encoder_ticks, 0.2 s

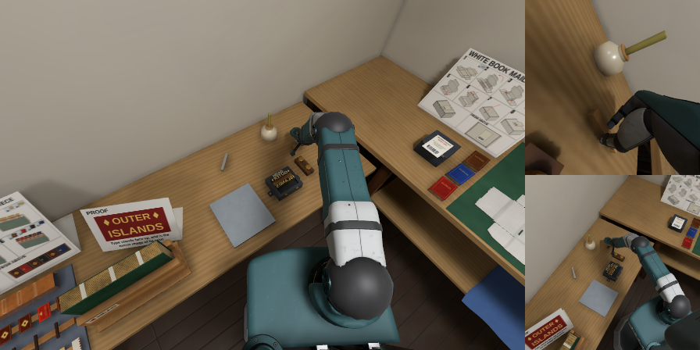R joints 3 80 66 -9 -37, 762 -45 23, 18 -37 -91, 90 43 0, 4, tips 15 33 125, 15 60 126, 6 44 74. Torso joints 785. Base. Head -2 58. Camera 9 171 923, 53 -2 -85, -3 -100 0
2082,2955,2804,1941,1627,4,15,33,125,15,60,126,6,44,74,785,0,0,2048,2026,2707

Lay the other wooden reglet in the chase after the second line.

2082,2921,2833,1945,1626,0,16,42,123,17,53,123,6,44,71,785,0,0,2048,2027,2707
